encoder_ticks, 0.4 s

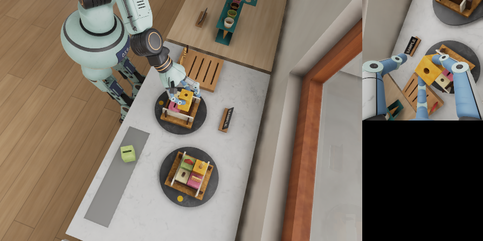R joints 37 16 115 69 27 85, 484 -257 1033, 61 -1 -79, -79 0 -61, 53, tips 0 -42 147, 28 14 149, -27 14 149. Torso joints 281. Base. Camera 556 -676 1734, -8 40 -91, 94 34 7
2468,2227,3360,2834,2350,3017,53,0,-42,147,28,14,149,-27,14,149,281,0,0,2048

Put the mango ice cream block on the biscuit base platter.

2447,2243,3363,2873,2335,2979,39,0,-42,147,18,12,147,-18,11,147,281,0,0,2048
